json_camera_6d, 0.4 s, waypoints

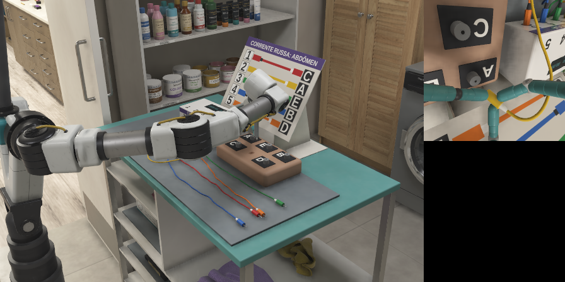R 144 -51 1735, 0 41 91, -6 -91 41, 13, tips 0 -16 166, 10 5 167, -11 5 166. Base. Camera 832, -4 -90 -44
{"arm": {"position": [0.144, -0.051, 1.735], "rotation": [-0.998, 0.057, -0.025, -0.062, -0.912, 0.406], "gripper": 0.013, "thumb": [0.000, -0.016, 0.166], "index": [0.010, 0.005, 0.167], "middle": [-0.011, 0.005, 0.166]}, "base": [0.000, 0.000, 0.000]}

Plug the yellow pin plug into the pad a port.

{"arm": {"position": [0.144, -0.047, 1.737], "rotation": [-0.998, 0.056, -0.023, -0.061, -0.913, 0.402], "gripper": 0.000, "thumb": [0.000, -0.007, 0.161], "index": [-0.003, -0.002, 0.160], "middle": [0.001, 0.000, 0.159]}, "base": [0.000, 0.000, 0.000]}
